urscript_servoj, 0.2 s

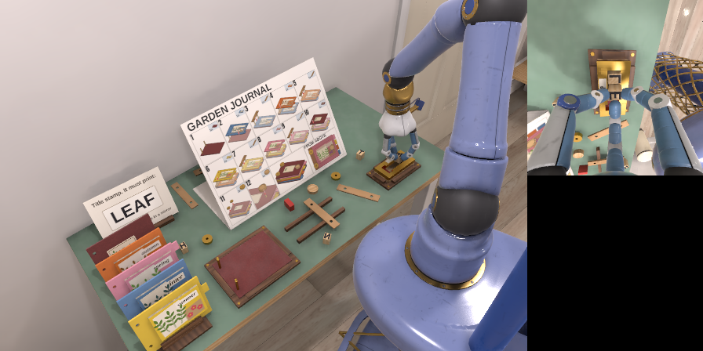R joints 72 27 26 123 -25 42 -162, 270 -283 60, -14 2 -99, -68 73 11, 13, tips 0 -18 146, 16 9 146, -6 3 142. Torso joints 489. Base. Camera 44 602 908, 43 -55 -72, -83 -55 -8
servoj([1.2524, 0.4673, 0.4472, 2.1398, -0.4279, 0.7366, -2.8198])
rq_move(232)
set_thumb([0.000, -0.018, 0.146])
set_index([0.016, 0.009, 0.146])
set_middle([-0.006, 0.003, 0.142])
set_torso([0.489])
set_base([0.000, 0.000, 0.0000])

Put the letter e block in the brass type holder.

servoj([1.2457, 0.4803, 0.4396, 2.1400, -0.4388, 0.7229, -2.8106])
rq_move(255)
set_thumb([0.000, -0.009, 0.143])
set_index([0.010, -0.001, 0.142])
set_middle([-0.006, 0.003, 0.141])
